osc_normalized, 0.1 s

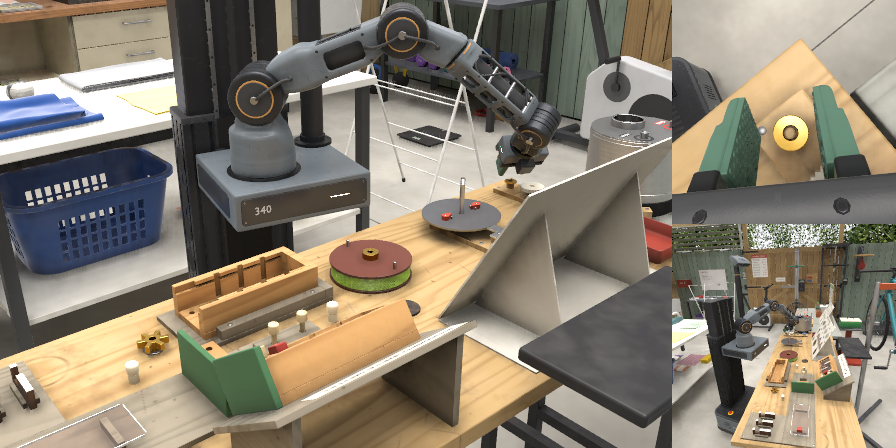R 214 536 55, -67 22 -71, 30 95 1, 38. Base. Camera 1476 -488 630, -83 38 -41, 43 90 -2

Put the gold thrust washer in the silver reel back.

[-0.001, -0.003, -0.038, 0.000, 0.000, 0.000, 0.18, 0.000, 0.000, 0.000]
